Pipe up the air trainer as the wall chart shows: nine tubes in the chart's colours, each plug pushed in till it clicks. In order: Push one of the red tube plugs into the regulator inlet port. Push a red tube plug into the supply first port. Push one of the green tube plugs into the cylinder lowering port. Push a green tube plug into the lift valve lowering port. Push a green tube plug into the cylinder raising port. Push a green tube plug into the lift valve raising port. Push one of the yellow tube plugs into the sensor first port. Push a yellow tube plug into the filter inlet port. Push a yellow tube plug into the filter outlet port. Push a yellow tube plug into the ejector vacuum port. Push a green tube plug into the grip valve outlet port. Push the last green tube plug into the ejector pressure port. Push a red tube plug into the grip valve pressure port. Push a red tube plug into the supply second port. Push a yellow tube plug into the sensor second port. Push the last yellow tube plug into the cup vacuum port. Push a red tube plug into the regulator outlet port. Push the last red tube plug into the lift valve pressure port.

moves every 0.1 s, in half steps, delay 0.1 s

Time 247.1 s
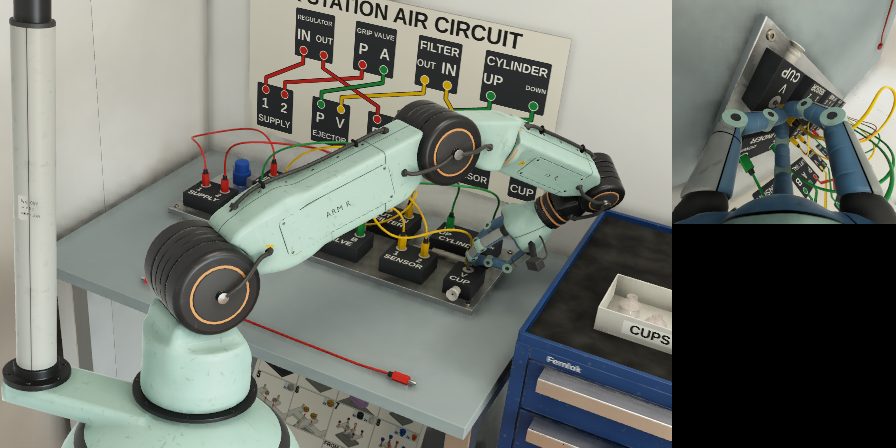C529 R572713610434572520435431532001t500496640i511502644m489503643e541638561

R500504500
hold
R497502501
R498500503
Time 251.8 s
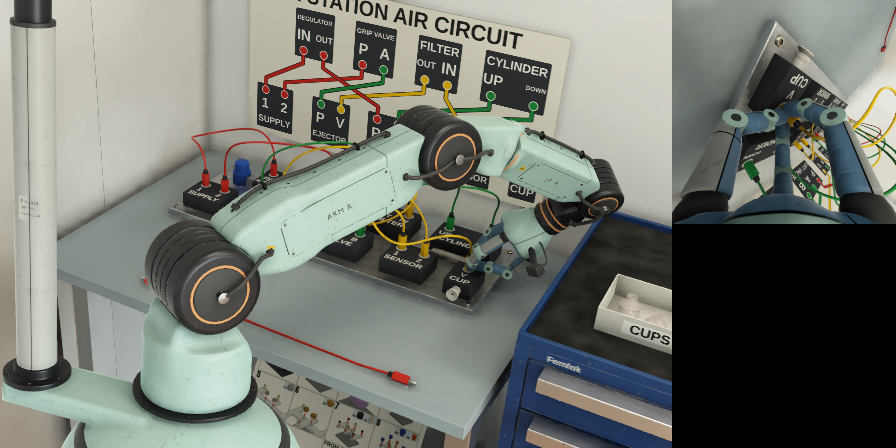C529 R572716610434573519434432532001t500496640i511502644m489503643e542640561

Ri510510503m490509504
Ri509510503m490508504
Rt500491503i506507501m496503501
Rt500490503i501502500
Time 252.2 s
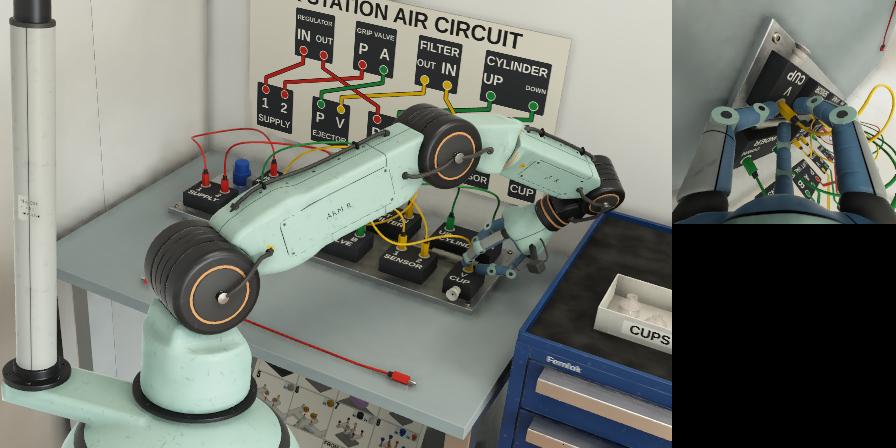C529 R572715610434573519434432532026t500484644i521512647m480512647e541640561

R501502498t500489504i499499500
R509492494t500488504i498498500
R520478489t500487504
R528456483t500490503
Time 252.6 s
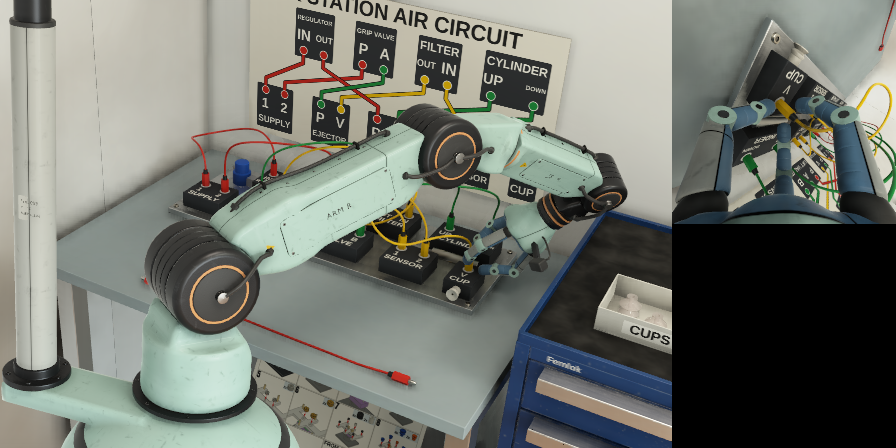C529 R574713609434573519434432532030t500477647i520512647m480511647e542640560

R525434478t500499501
R490416469503502507500t500505499
R447410464504504512500t500507498
R414414466496512517500
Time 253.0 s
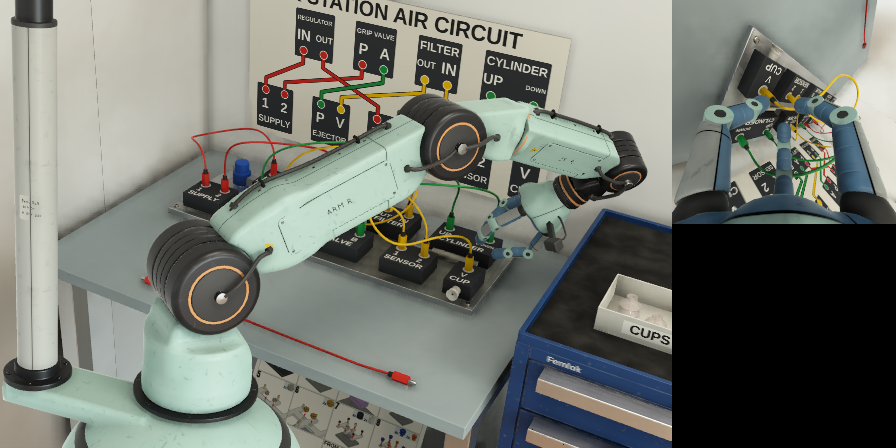C529 R574698604432571521437430532031t500474648i519511647m480511647e542634557

R394430474488520521500
R383448483478524526500
R376462490468528526500
R371478497459534528500
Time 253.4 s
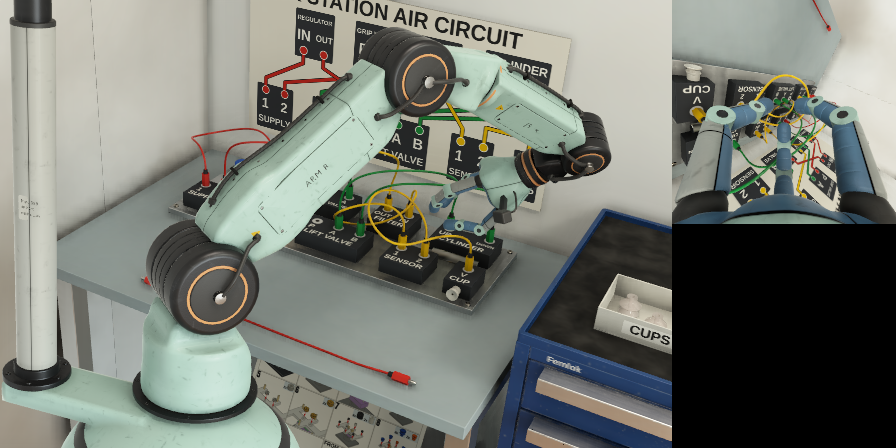C529 R551684599426562525454426549029t500477647i519511647m480511647e528610552

R370490499454536529500
R382502499450534527500
R390508502449536526500
R398514503448534523500
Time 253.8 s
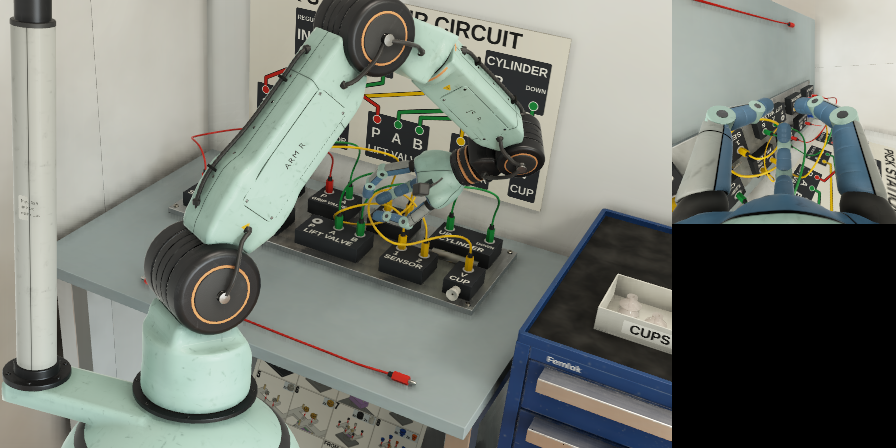C529 R521683598421556526490447584029t500478647i519511647m480511647e510594551

R407520502447534522500
R411524502447534522500
R420524501448532520500
R421528502446534519500
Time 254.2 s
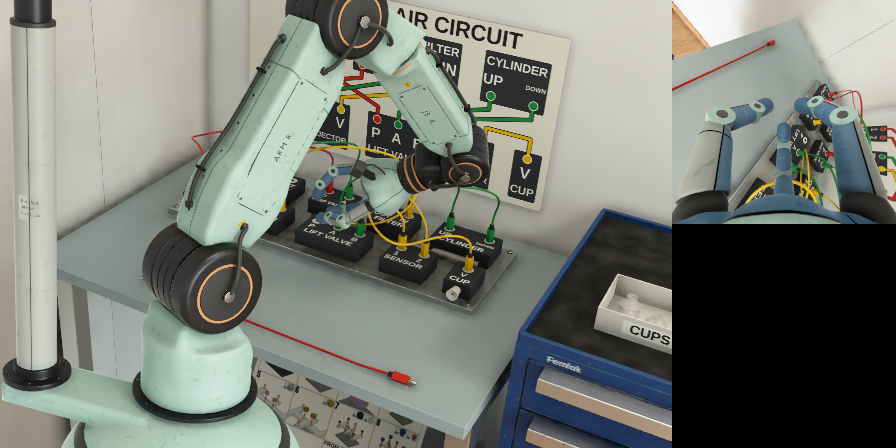C529 R503687599419554525516479597029t500478647i519511647m480511647e504591551

R424528501446534519500
R426528503447532517500
R427530501447532517500
R427530501445534516500
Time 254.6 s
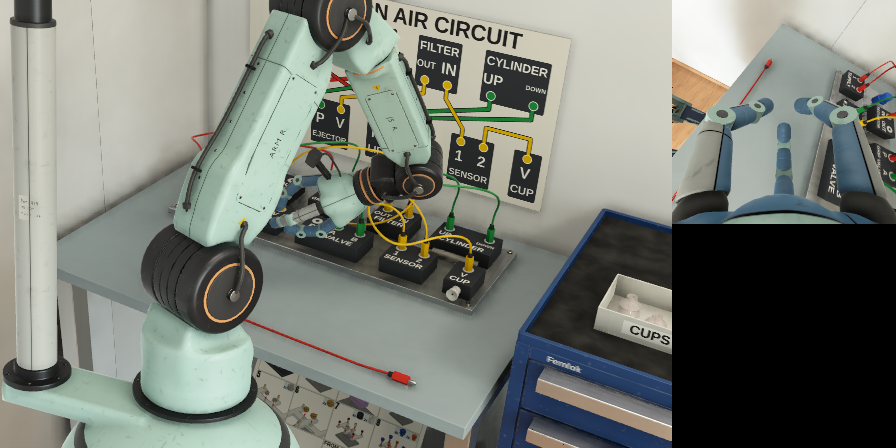C529 R486693599418553524540522589029t500478647i519511647m480511647e499590553

R428530502445532513500
R427532501445532513500
R427534504445534513500
R429536505446532512500
